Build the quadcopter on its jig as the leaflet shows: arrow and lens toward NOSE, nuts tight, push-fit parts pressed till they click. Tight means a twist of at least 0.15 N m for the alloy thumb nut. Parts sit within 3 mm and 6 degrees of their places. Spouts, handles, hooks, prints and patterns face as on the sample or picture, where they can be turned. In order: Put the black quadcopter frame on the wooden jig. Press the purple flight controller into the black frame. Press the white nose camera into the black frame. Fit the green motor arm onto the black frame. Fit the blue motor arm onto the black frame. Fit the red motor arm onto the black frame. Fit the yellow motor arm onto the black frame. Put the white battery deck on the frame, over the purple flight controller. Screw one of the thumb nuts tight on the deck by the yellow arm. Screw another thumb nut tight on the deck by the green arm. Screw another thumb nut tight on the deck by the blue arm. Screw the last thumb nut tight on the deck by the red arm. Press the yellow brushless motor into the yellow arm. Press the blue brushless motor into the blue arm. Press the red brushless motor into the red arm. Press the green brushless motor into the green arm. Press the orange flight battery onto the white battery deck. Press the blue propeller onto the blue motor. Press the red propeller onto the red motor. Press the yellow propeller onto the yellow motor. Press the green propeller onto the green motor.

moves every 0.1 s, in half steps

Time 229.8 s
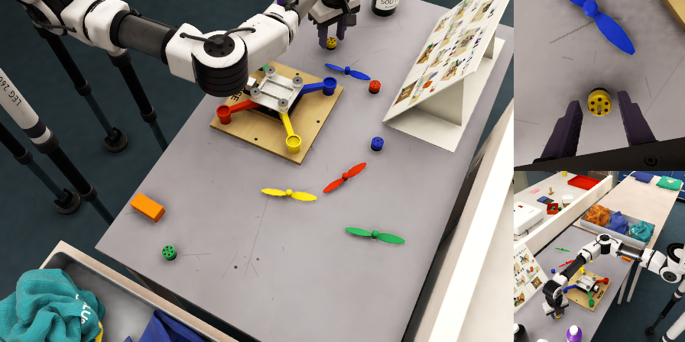C560 R529721462499600500413499451039e473656391

R500510500e503498503
Re500502500
hold
R498500499500500500460
R500502500
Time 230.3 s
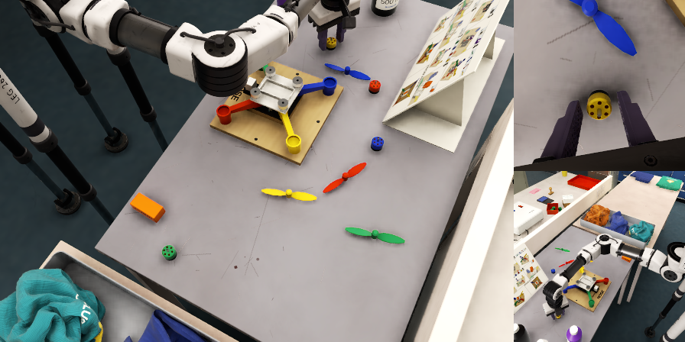C560 R529723462499600500413499451039e473656391

hold
hold
hold
hold
hold
hold
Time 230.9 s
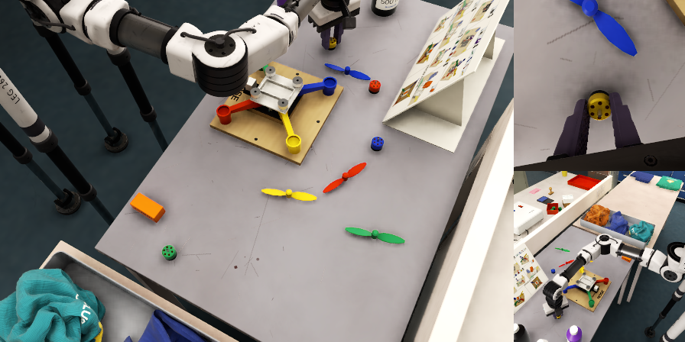C560 R529723462499600500413499451023e473656391

R500482500500498500500
R497464497
R492452479500498500500
R485450456
R477446430
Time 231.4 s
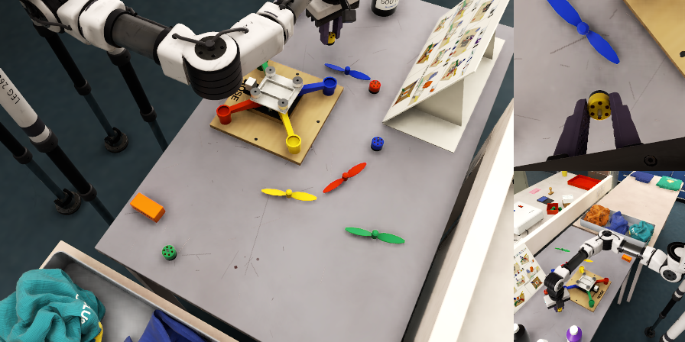C560 R527712456499600500414500449023e471652387

R471444414500498500500e452466432
R468446403e446464431
R467448399499498502500e439466432
R466450396
R466456396
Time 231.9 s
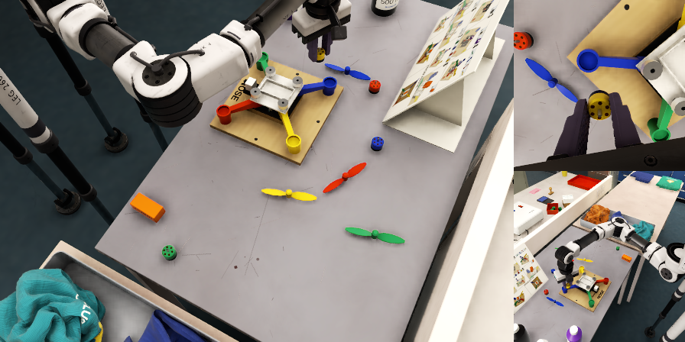C560 R518698429499600501414500448023e455644368

R465470394499498502500
R464488393e424494445
R464508391500498500500e421504448
R465524394e422512455
R468534402
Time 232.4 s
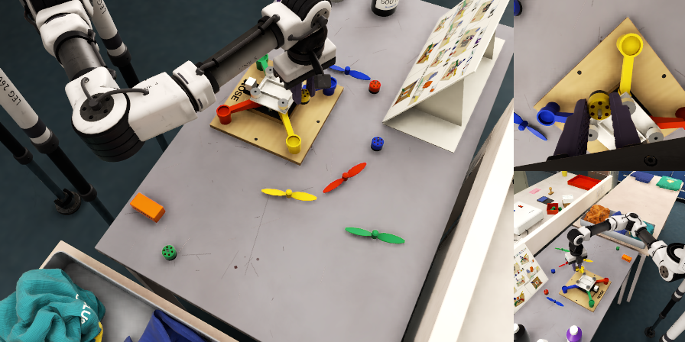C560 R508699400499600501415500447023e434645353

R473534415
R480536433
R484540453497498501500
R492538474
R497530492500500500500
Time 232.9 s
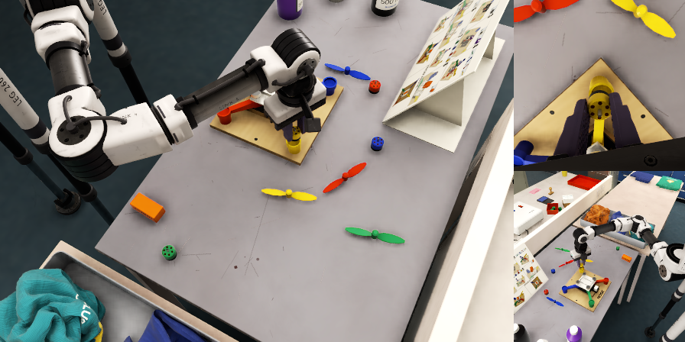C560 R504708387499600500416499446023e423651349

R500518500e496502498
Re498494499
hold
hold
R500502500
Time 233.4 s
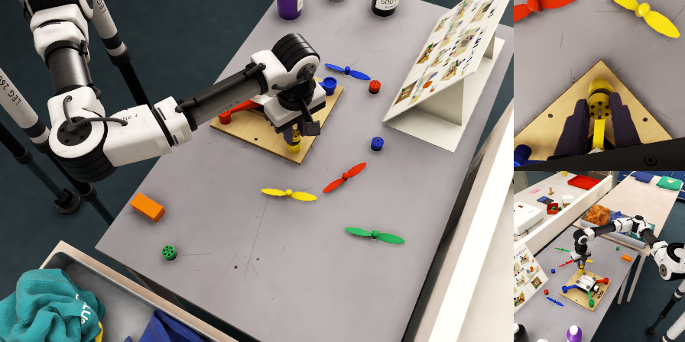C560 R504710387499600501416500446023e422651348

R500506500
R500512500
R500514500
R500512500
R502514501
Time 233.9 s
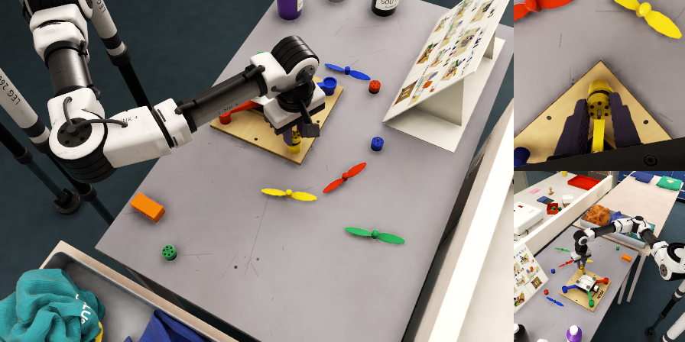C560 R504711387500600501416500446023e422652348

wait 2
R502504501
R502496501
R502496501500498500500
R500498500
R500506500
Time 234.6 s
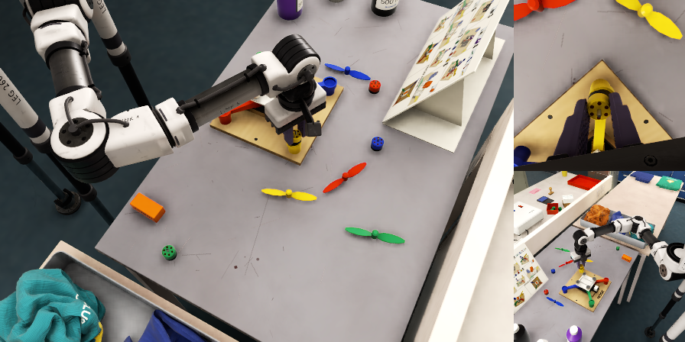C560 R504711387499600501416500446023e423652348

R500510500
R500510500
R500512500
R500514500
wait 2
R498504499499502502500
